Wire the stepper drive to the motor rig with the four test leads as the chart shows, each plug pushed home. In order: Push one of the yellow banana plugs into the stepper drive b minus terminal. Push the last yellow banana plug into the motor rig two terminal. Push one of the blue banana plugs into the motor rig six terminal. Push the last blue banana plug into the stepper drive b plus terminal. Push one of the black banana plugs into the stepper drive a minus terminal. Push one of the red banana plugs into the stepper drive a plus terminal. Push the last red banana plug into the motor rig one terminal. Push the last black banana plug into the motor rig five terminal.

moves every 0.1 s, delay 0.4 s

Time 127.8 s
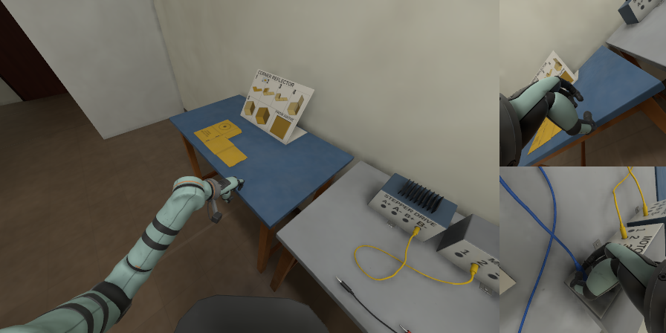C546 R684639255553584486444547569001t519529589i515549593m505538552e621592200 L490623337519596522437529428014t514479590i515442591m505463562e423620262

Rt497497501i500504499
Rt497500501i500501500m500500505
R499498500500501501500t498501501i500499500m500500505
R497494500498502503500
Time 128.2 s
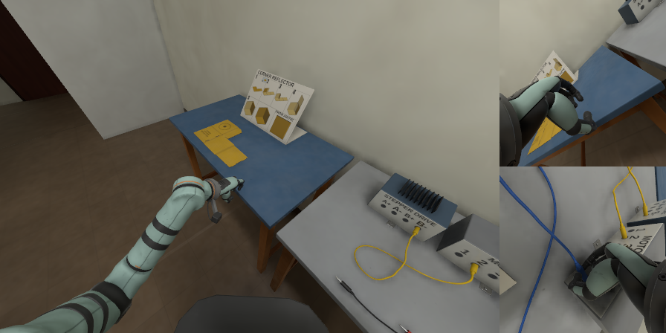C546 R684639255552584486444547569007t519525589i515553592m505538553e621592201 L490623337519596522437529428014t514479590i515442591m505463562e423620262

R496490499495504506500m500499503
R495486499493506509500m500500501
R493484500492507510500m500500501
R494483500492508510500
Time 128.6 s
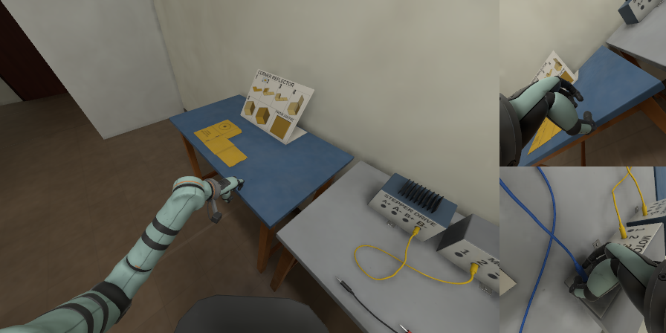C546 R684639255551585485444546569009t515524591i515555592m505537560e621592201 L490623337519596522437529428014t514479590i515442591m505463562e423620262

R494482500493508510500
R496481500498510507500
R498479499502513502500
R499477499504516500500
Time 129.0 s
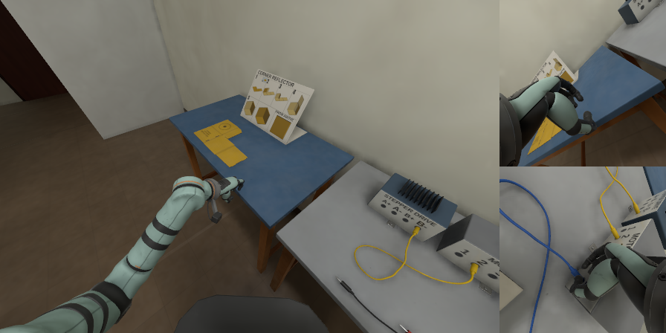C546 R682634254540588473445546569009t515525591i514555592m505537562e626585203 L490623337519596522437529428014t514479590i515442591m505463562e423620262

R499475498505518499500
R500474498506519499500
R500474499506518499500
R500474499506518499500
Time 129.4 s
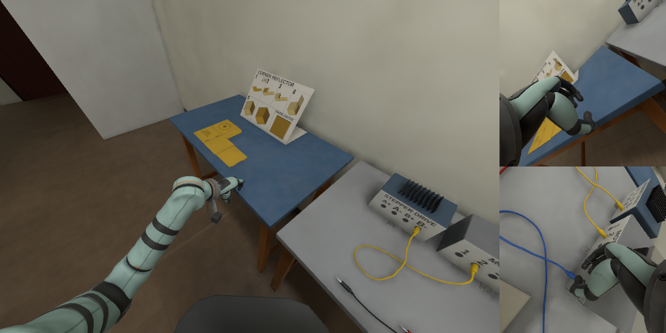C546 R680625254525590464454544577008t515525591i514555592m505537562e629578204 L490623337519596522437529428014t514479590i515442591m505463562e423620262

R500474499506518499500t499499500e498494490
R501474498506518499500e498495491
R503475498506519499500i500501500e498495492
R505475498506519499500t500499500e499492493
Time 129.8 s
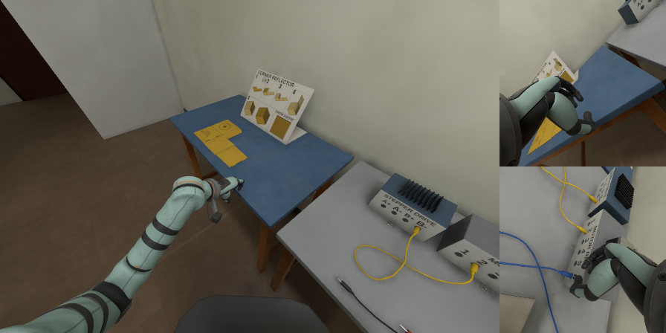C546 R680615254517593466479537590008t515525591i514555592m505537562e629573199 L490623337519596522437529428014t514479590i515442591m505463562e423620262

R506476497505518499500t500498500i500502500e499491493
R507476496505518499500i500501500
R508476496506518498500t500498500i500502500
R508476496506518498500
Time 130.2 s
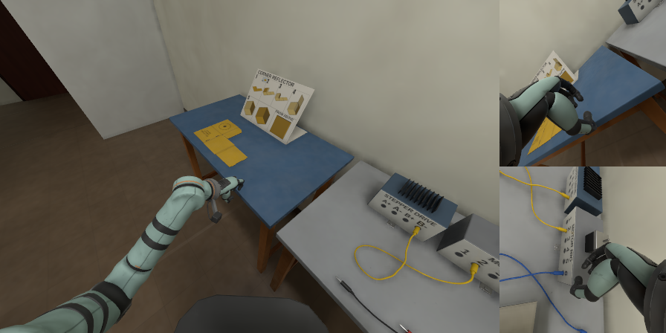C546 R681605254510595471503529596009t514524591i514555592m505537562e628571194 L490622337519596522437529428014t514479590i515442591m505463562e423620262

R508476497506518499500
R508476496505518499500t500499500
R508476496505518498500
R507476497506518498500
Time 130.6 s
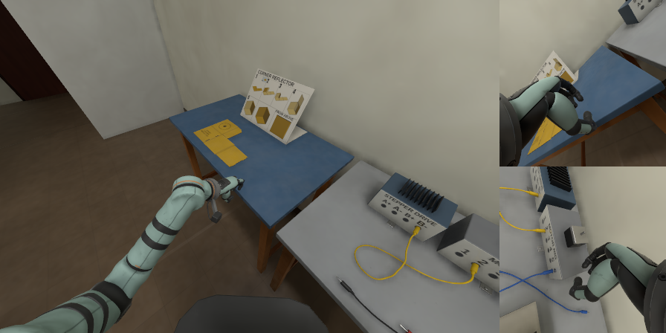C546 R685594253504597478533520592012t514522591i514557592m505537562e628566191 L490622337519596522437529428014t514479590i515442591m505463562e423620262

R507476497506519499500
R508476496505519499500e501494501
R508476496505518498500e502502505
R507476497506517498500e503499505
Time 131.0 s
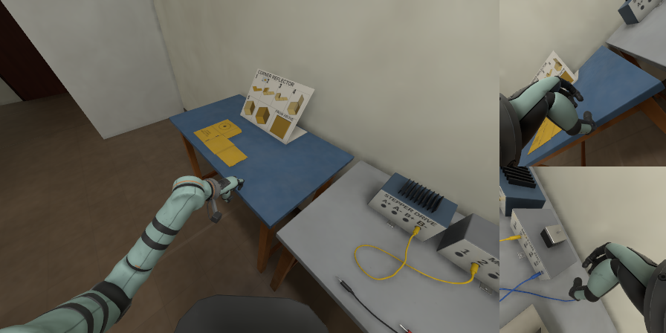C546 R688584252500599486558511580014t514521591i514558592m505537562e628562190 L490622337519596522437529428014t514479590i515442591m505463562e423620262

R506478497505516499500
R505483497504513499500
R503488498503509499500
R501493499
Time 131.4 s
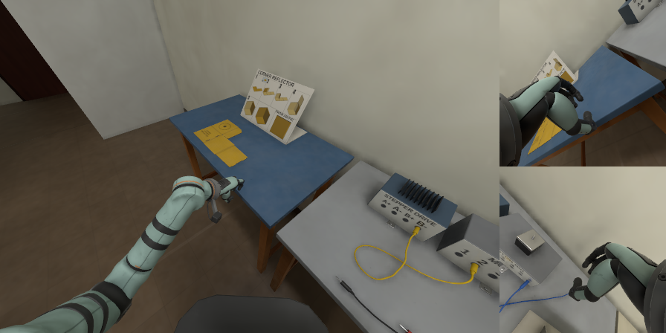C546 R692574251499600495579504561014t514521591i514558592m505537562e629560190 L490622337519596522438529428014t514479590i515442591m505463562e423620262

R499497499500501499500
hold
R499498500500500500500
hold
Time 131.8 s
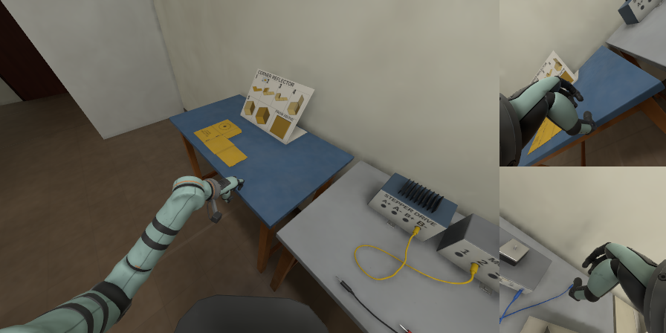C546 R695568250500600501588500547014t514521591i514558592m505537562e629557191 L490622337519596522438529428014t514479590i515442591m505463562e423620262

hold
R488498503500496500500 L490492496499501501500
R477498507500492500500e498512498 L481483491499502502500
R466497511500488500500e497517498 L472475487498504502500
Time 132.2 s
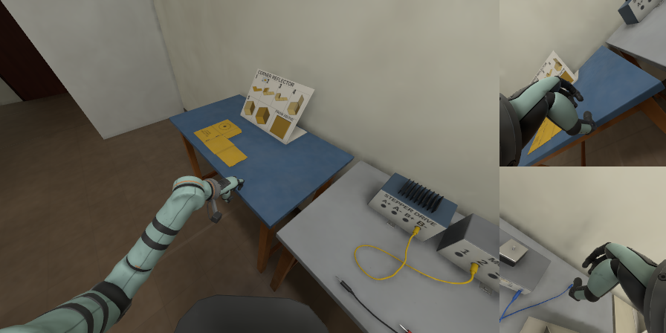C546 R695568250500600500588500547014t514521591i514558592m505537562e629556191 L490622337519596522437529428014t514479590i515442591m505463562e423620262

R458496514500485500500e496511495 L466470485497505503500
R454496516500483500500e495505492 L463467484496505503500
R453497517500482501500e496505494 L461466483496505504500
R453498516500482501500 L461465483496505504500e461470506
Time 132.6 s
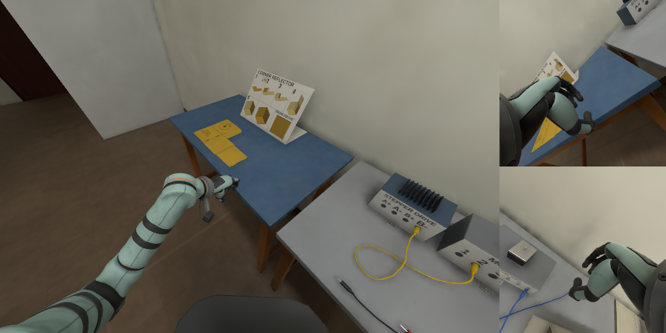C546 R688568252500600500584500554014t514521591i514558592m505537562e628558190 L484618335518596521435527429014t514479590i515442591m505463562e419618263

R453498517500482501500 L462465483496505504500e461467503
R453497517500482501500 L462466483496505504500e461463499
R453497517500481501500 L462466483495505504500e463461495
R452497517500481501500 L461465483496505504500e466460491
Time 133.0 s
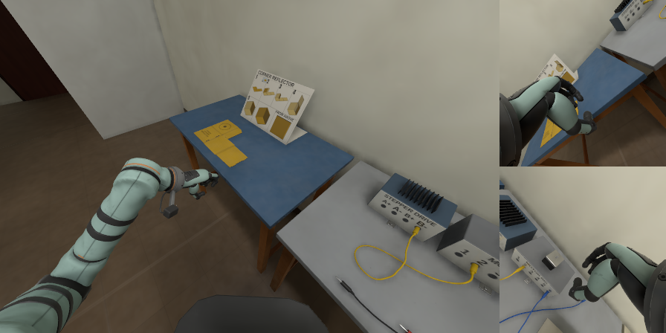C546 R669567260501600500568499573014t514521591i514558592m505537562e627563187 L468604327514598516429521433014t514479590i515442591m505463562e404609265

R452497517500482501500 L461465483496505503500e469460487
R453497517500482501500 L462466482496506503500e473461484
R454497517500482501500 L462465483496506504500e477462483
R455497516500483501500 L463466484496505504500e481464483
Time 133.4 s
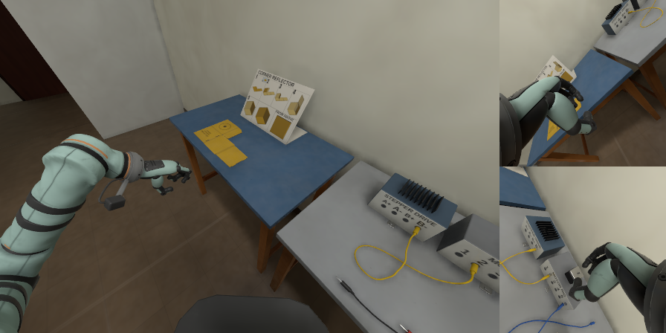C546 R649566268501600500546499589014t514521591i514558592m505537562e626563187 L452589320509599509423513437014t514479590i515442591m505463562e387594264

R459498514500484501500 L466469485496504503500e485468483
R468498511500487501500 L474476488497503503500e489475486
R479498508500491501500 L482483492498502502500e493482490
R490498504 L491490496498501501500e497490496
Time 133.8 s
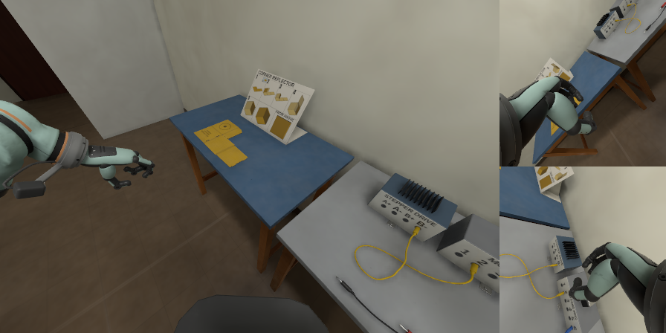C546 R629566275501600500521500598014t514521591i514558592m505537562e629561190 L435575312504600504418505443014t514479590i515442591m505463562e375577258

R497499501
hold
R500499499 L500499499
B500500499
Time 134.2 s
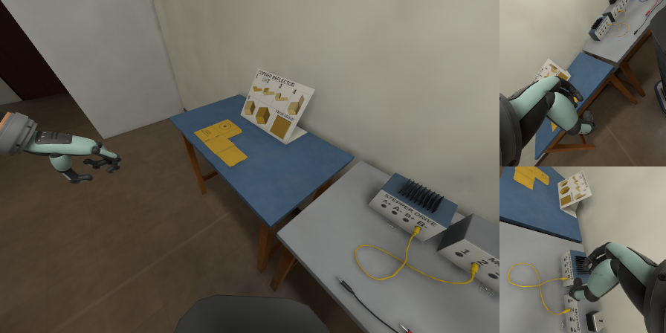C546 R617565280501600500505500600014t514521591i514558592m505537562e632558195 L425566308501600501416501446014t514479590i515442591m505463562e371567251

B498499492
B495499479
B492498464
B489497450
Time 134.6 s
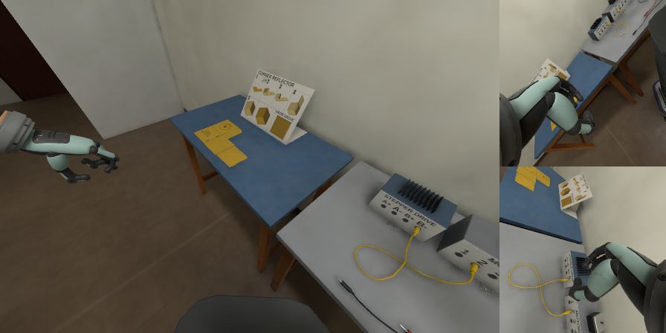C546 R616565280500600500504500600014t514521591i514558592m505537562e631559195 L425565308500600500415500447014t514479590i515442591m505463562e370566251

B486496440
B485496433
B484496430
B484496430
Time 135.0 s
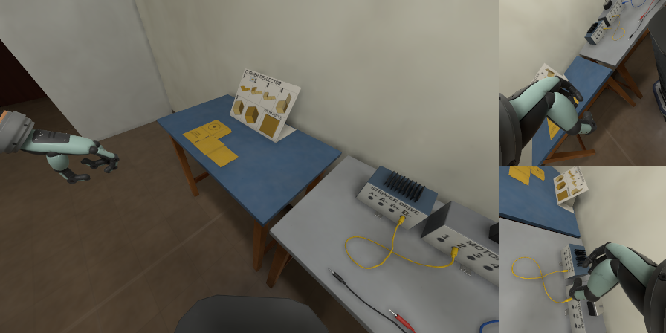C546 R616565280500600500504500600014t514521591i514558592m505537562e632559198 L425566307500600500415500447014t514479590i515442591m505463562e370566249

B485496434
B487497442
B490497453
B492498465
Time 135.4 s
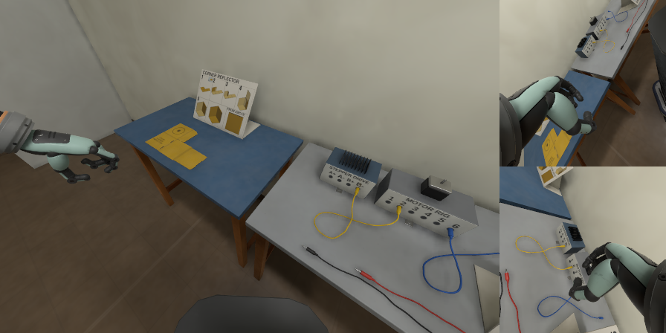C546 R616566280500600500504500600014t514521591i514558592m505537562e632559200 L425565308500600500415500447014t514479590i515442591m505463562e369566249

B495499480
B499499492
B501499494
B502498489
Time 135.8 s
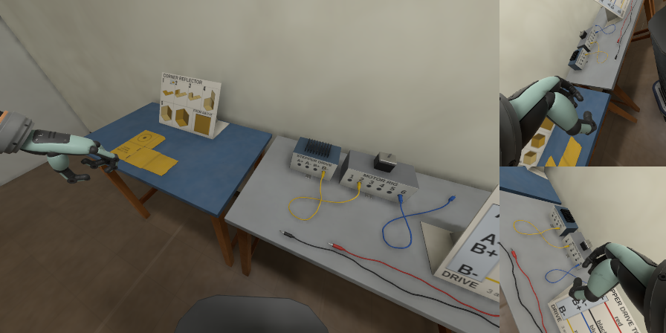C546 R616565280500600500504500600014t514521591i514558592m505537562e632559198 L425565308500600500415500447014t514479590i515442591m505463562e370566251

B503497481
B504496473
B505495466
B506493460
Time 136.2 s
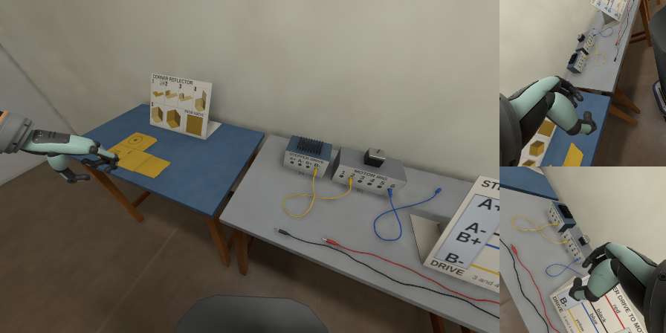C546 R616565280500600500504500600014t514521591i514558592m505537562e632559196 L425565308500600500415500447014t514479590i515442591m505463562e370566252

B507492454
B507491447
B508491442
B509490437
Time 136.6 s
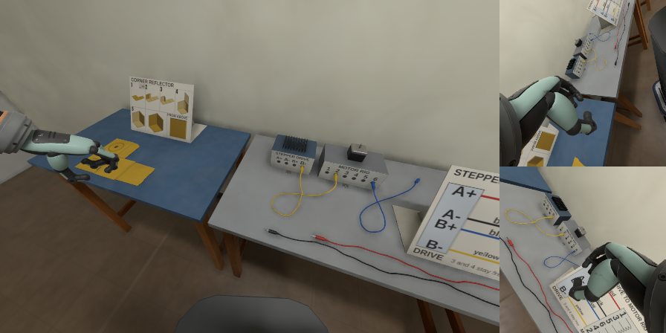C546 R616565280500600500504500600014t514521591i514558592m505537562e632559197 L425565308500600500415500447014t514479590i515442591m505463562e370566249

B509489432
B510488429
B511487425
B511487422
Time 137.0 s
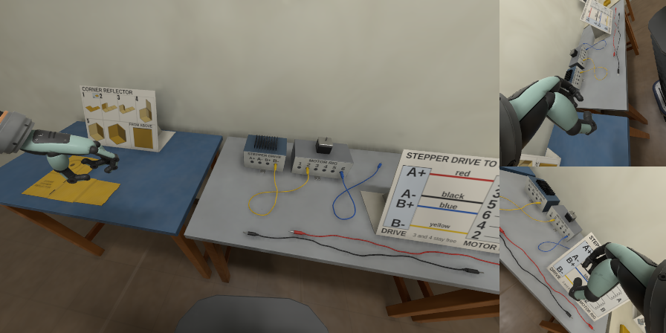C546 R616565280500600500504500600014t514521591i514558592m505537562e632559195 L425566308500600500415500447014t514479590i515442591m505463562e370566251

B511487420
B511486419
B511486418
B511486417
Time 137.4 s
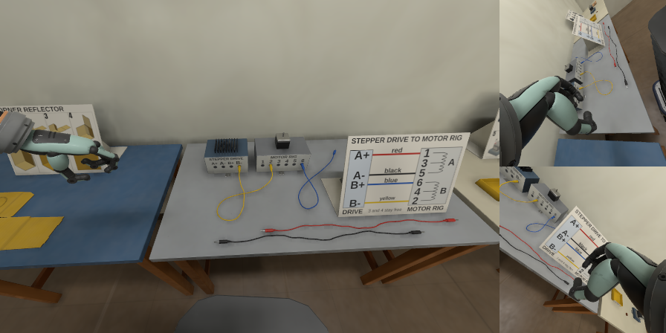C546 R616565280500600500504500600014t514521591i514558592m505537562e632559199 L425566308500600500415500447014t514479590i515442591m505463562e369566247

B511486418
B511486419
B511487421
B510487423
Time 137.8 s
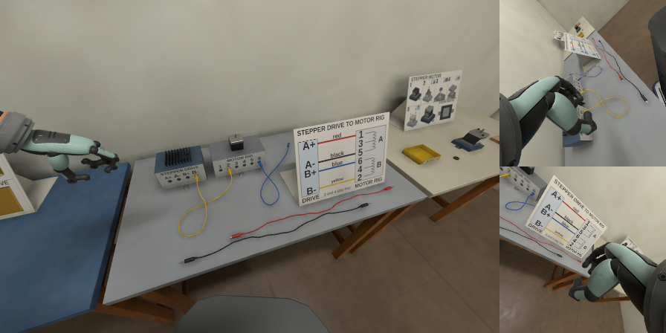C546 R616565280500600500504500600014t514521591i514558592m505537562e632559199 L425566308500600500415500447014t514479590i515442591m505463562e369566246

B510487426
B510488429
B509489433
B508490438
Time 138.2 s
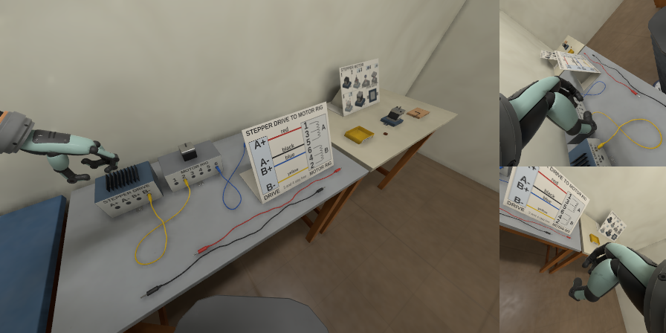C546 R616565280500600500504500600014t514521591i514558592m505537562e631559198 L425566308500600500415500447014t514479590i515442591m505463562e369566247

B508491443
B507491448
L499499499 B507492454
B506494460
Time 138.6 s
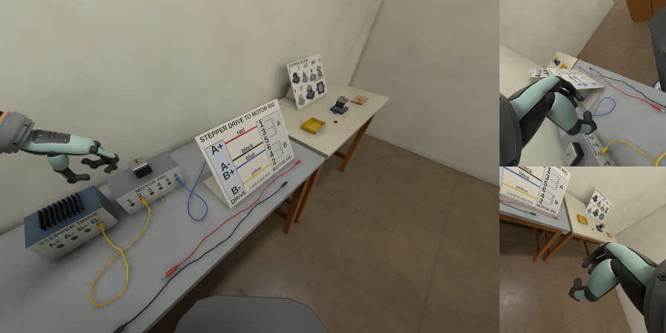C546 R616566280500600500504500600014t514521591i514558592m505537562e631559198 L425566307500600500415500447014t514479590i515442591m505463562e369566247

B505495466
B504496473
B502497481
B501498488
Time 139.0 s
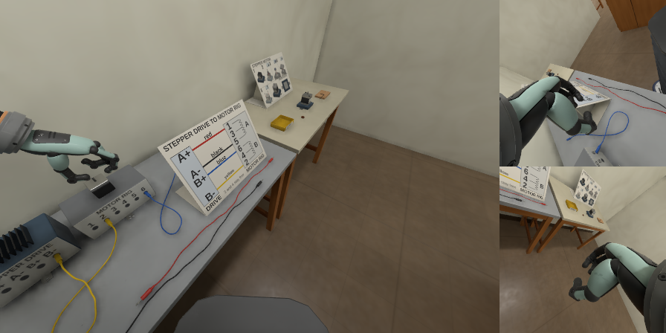C546 R616566280500600500504500600014t514521591i514558592m505537562e631559197 L425565308500600500415500447014t514479590i515442591m505463562e369566249

B501499494
B502501492
B505505481
B509508466
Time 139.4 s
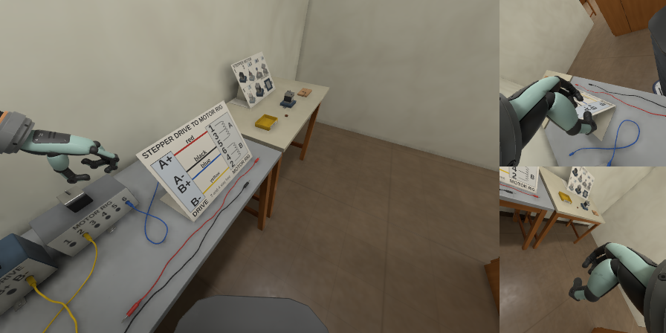C546 R616566280500600500504500600014t514521591i514558592m505537562e631559196 L425566307500600500415500447014t514479590i515442591m505463562e370566250

B513511452
B516514442
B518515435
B519516431
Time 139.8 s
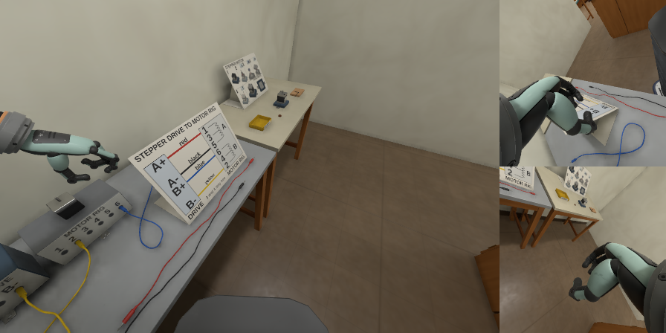C546 R616566280500600500504500600014t514521591i514558592m505537562e632559198 L425565308500600500415500447014t514479590i515442591m505463562e370566250

B520516430
B519515433
B516513440
B513511451
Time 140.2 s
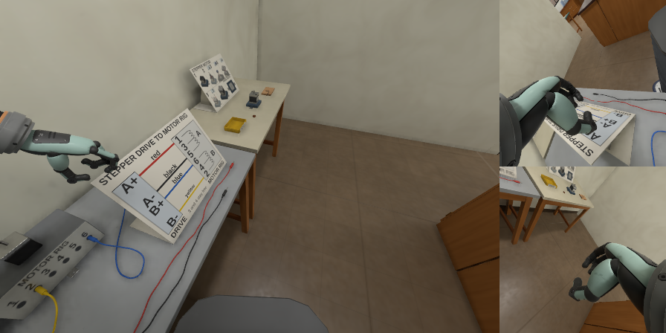C546 R616565280500600500504500600014t514521591i514558592m505537562e633559198 L425566308500600500415500447014t514479590i515442591m505463562e371566247

B510509463
B506505477
hold
hold
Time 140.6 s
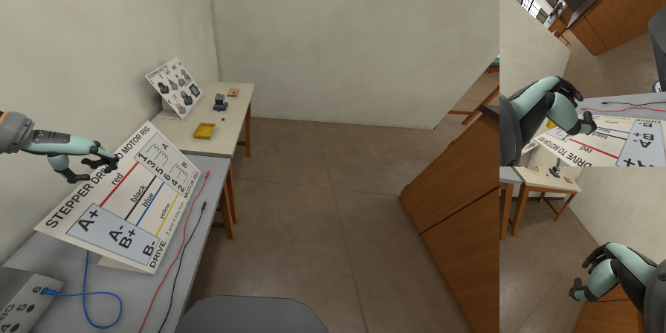C546 R617565280500600500504500600014t514521591i514558592m505537562e633559196 L425566307500600500415500447014t514479590i515442591m505463562e371566247

B500500500
Le497491494
Le493476484
Le492467478
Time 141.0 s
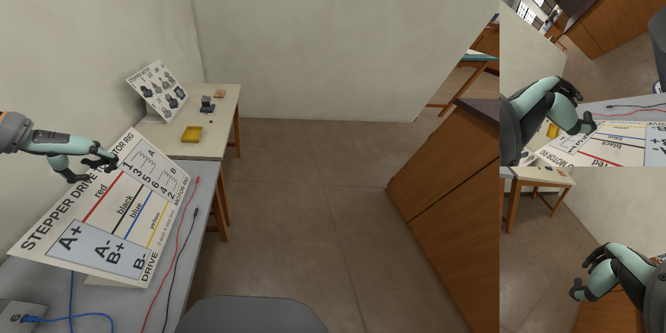C546 R617565280500600500504500600014t514521591i514558592m505537562e632559195 L425566307500600500415500447014t514479590i515442591m505463562e371566251

Le495467481
Le498467482
Le499472485
hold
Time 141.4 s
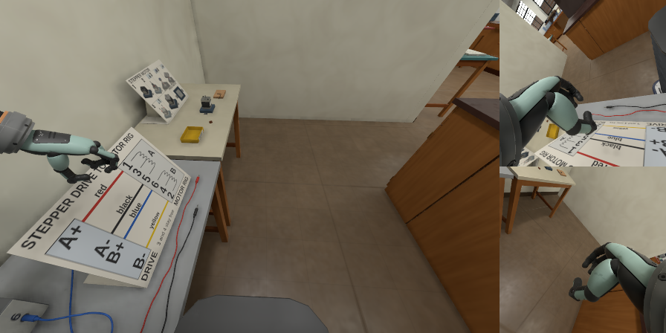C546 R616565280500600500504500600014t514521591i514558592m505537562e631559195 L425566308500600500415500447014t514479590i515442591m505463562e369561248

hold
hold
L497499500
L488502497500497500500
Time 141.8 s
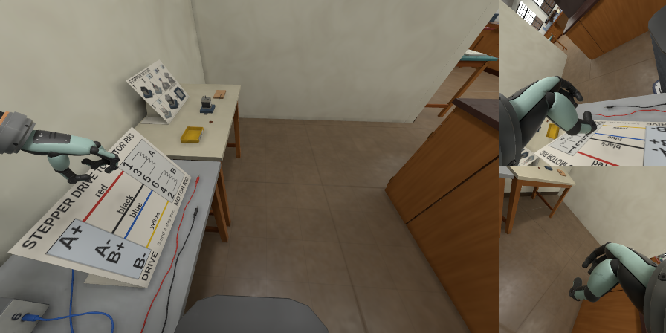C546 R616566280500600500504500600014t514521591i514558592m505537562e631559196 L425566308500600500415500447014t514479590i515442591m505463562e367547240

L477505493500494500500
L465508489500490500500
L455510486500488500500
L450511485499487501500
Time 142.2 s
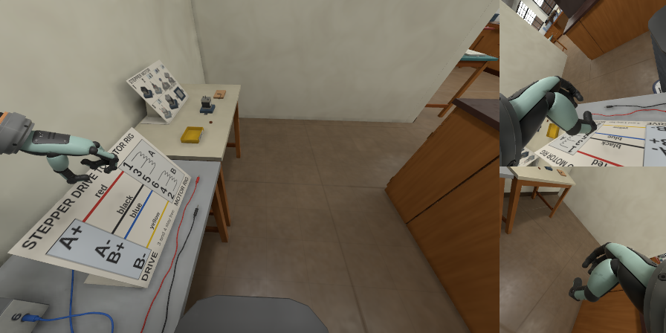C546 R616566280500600500504500600014t514521591i514558592m505537562e631559195 L424566307500600500416500446014t514479590i515442591m505463562e367547240

L449512486499487501500
L449512486499486501500
L449512486499486501500
L450511486499487501500
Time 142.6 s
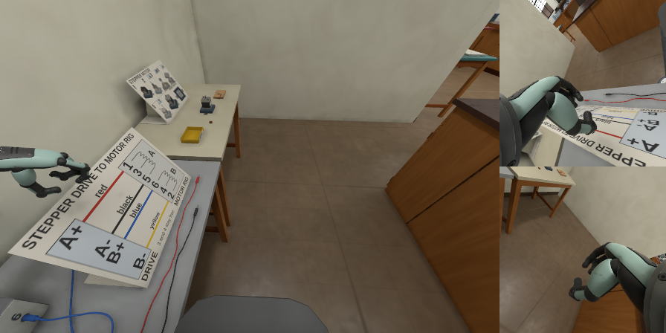C546 R616566280500600500504500600014t514521591i514558592m505537562e632559196 L408570303501600501425501434014t514479590i515442591m505463562e367560231

L450513487499487502500e506514485
L451518492500489502500e506517493
L454523499500492501500e505517501
L461531509499498501500
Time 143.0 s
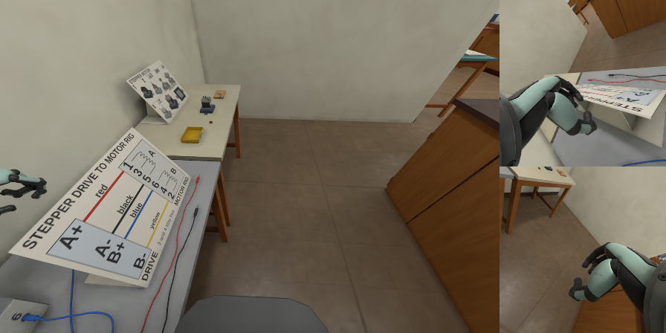C546 R616566280500600500504500600014t514521591i514558592m505537562e632559196 L388575297501600500438501421014t514479590i515442591m505463562e370569219

L468537518499502501500
L472539523500504501500
L473540524500506502500
L474540523500506502500e505516536
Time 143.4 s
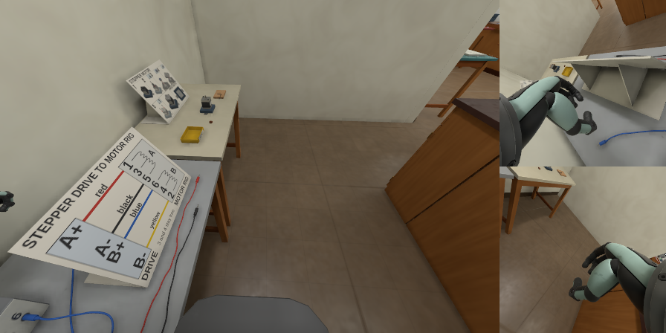C546 R616565280500600500504500600014t514521591i514558592m505537562e632559196 L365585294501600500452501413014t514479590i515442591m505463562e372576216

L476538522501505501500e506514538
L481533519500504501500e506509533
L486527514500503502500
L491523508
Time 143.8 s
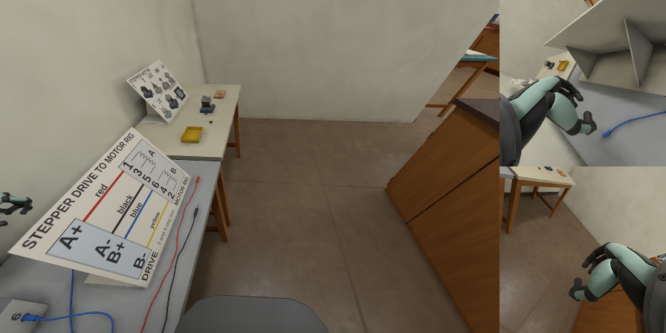C546 R616565280500600500504500600014t514521591i514558592m505537562e632559195 L352603303501600499445500416014t514479590i515442591m505463562e373582227

L495520504
L497520502
L498520502
L498520502
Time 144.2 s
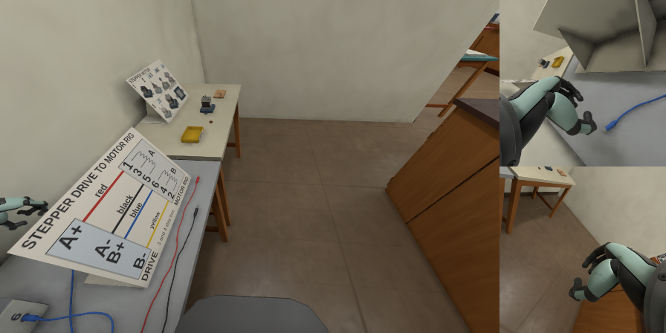C546 R616565280500600500504500600014t514521591i514558592m505537562e632559195 L344617310501600500440500420014t514479590i515442591m505463562e375586241

L497520502
L497519501
L497519501
L498518502
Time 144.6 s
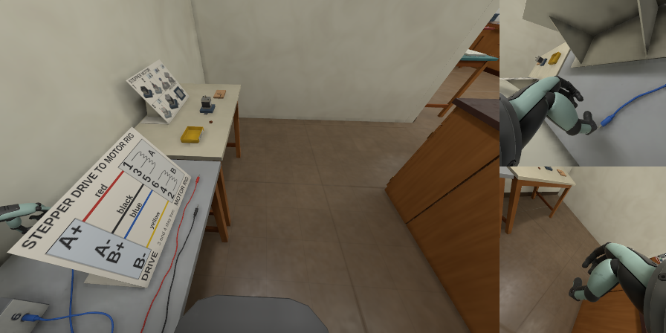C546 R616565280500600500504500600014t514521591i514558592m505537562e632559195 L342626312500600500440500420014t514479590i515442591m505463562e377589245

L498515501
L499508500
hold
hold
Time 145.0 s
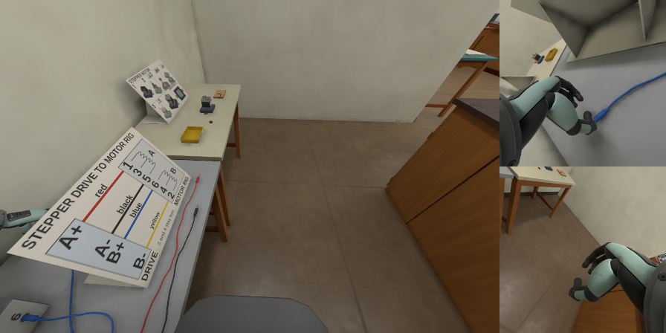C546 R616565280500600500504500600014t514521591i514558592m505537562e632559195 L341637312500600500440500420014t514479590i515442591m505463562e379591249

L500498500
hold
hold
hold
hold
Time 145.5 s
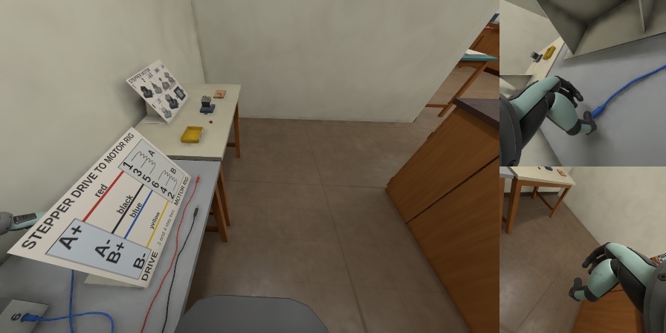C546 R616565280500600500504500600014t514521591i514558592m505537562e632559195 L340640313500600500441500420014t514479590i515442591m505463562e380591251

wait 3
L502506499500501500500
L503513498
L502515497
L502513498
L501511499
L500509499
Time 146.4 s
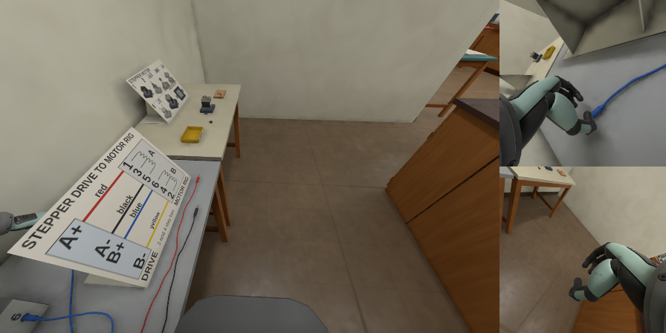C546 R616565280500600500504500600014t514521591i514558592m505537562e632559195 L341641313500600500440500420014t514479590i515442591m505463562e380591251

L501505499
hold
hold
L500499500i499499501
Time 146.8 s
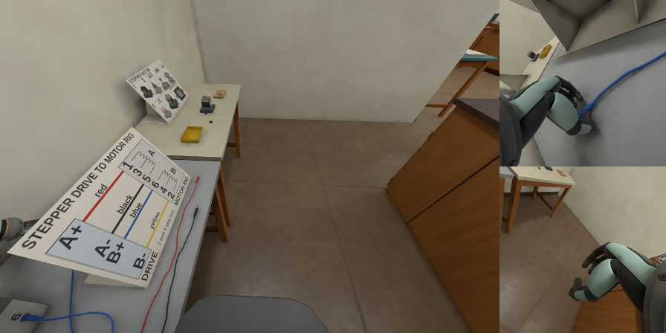C546 R616565280500600500504500600014t514521591i514558592m505537562e632559195 L341648312500600500440500420014t514479590i515442591m505463562e381592252

hold
hold
Lt500498501i500502501
Lt500495500i500504500
Li500505500
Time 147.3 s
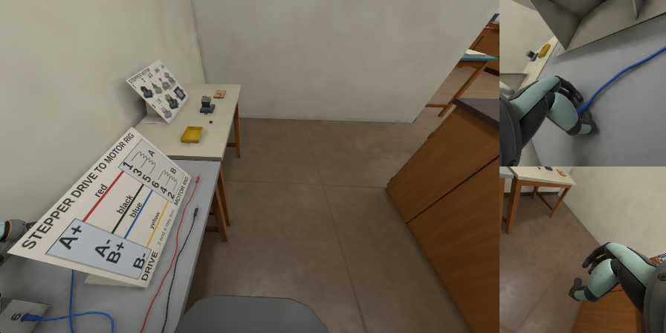C546 R616565280500600500504500600014t514521591i514558592m505537562e632559195 L341649312500600500440500420014t514479590i514443591m505463562e382593253

Li500505500
Lt500498500i500505500
Lt500498500i500504500
Lt500498500i500505500
Lt500497500i500504500
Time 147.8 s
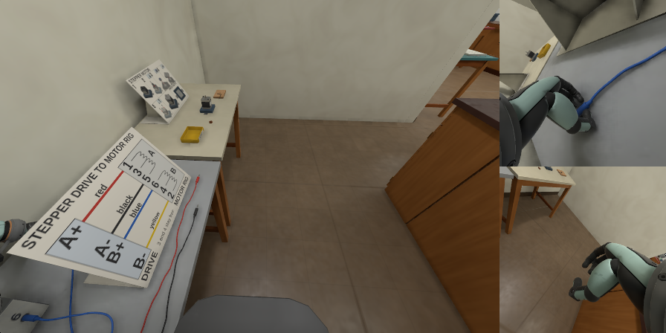C546 R616565280500600500504500600014t514521591i514558592m505537562e632559195 L341649312500600500440500420008t514475590i515446591m505463562e382593253

Lt500501500i500501500
Lt501497498i501503498m500500499
Lt501493496i501506496m500500497
Lt501492496i501507496
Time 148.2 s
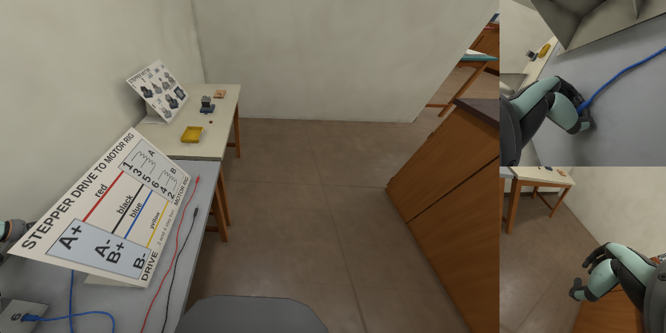C546 R616565280500600500504500600014t514521591i514558592m505537562e632559195 L341649312500600500440500420003t514473591i515451591m505463562e382593253

Lt501491496i501508496m500500497
Lt501492497m500500497
hold
L500496499m500500497
